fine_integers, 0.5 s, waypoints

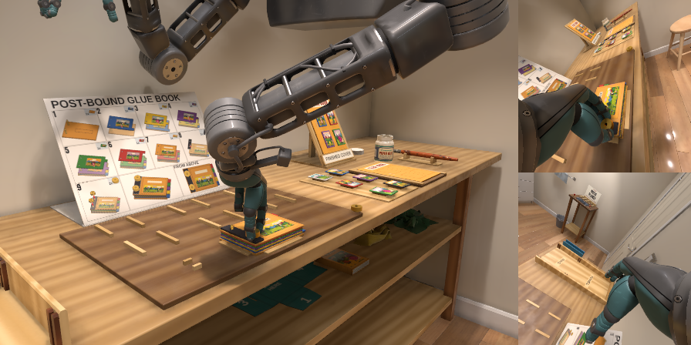R 506 -214 432, 0 0 -100, 100 0 0, 96, tips 15 -12 123, 21 106 124, 4 106 125, -13 107 122. L 382 108 51, 0 -1 -100, 84 54 -1, 18, tips 16 -30 124, 24 -63 125, 6 -63 125, -10 -43 56. Base. Camera 883 596 333, -71 -67 -24, -69 73 0
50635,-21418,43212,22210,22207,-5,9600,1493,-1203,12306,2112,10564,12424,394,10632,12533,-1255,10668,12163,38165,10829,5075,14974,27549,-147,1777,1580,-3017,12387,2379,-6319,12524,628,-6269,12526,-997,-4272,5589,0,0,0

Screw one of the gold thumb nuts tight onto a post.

50618,-21444,43201,22207,22218,-4,9600,1492,-1200,12307,2112,10562,12425,393,10631,12533,-1256,10666,12164,38206,10729,5087,20896,23376,-58,284,1646,-4149,12076,2250,-5704,12346,639,-5834,12406,-994,-4227,5594,-5,-3,0
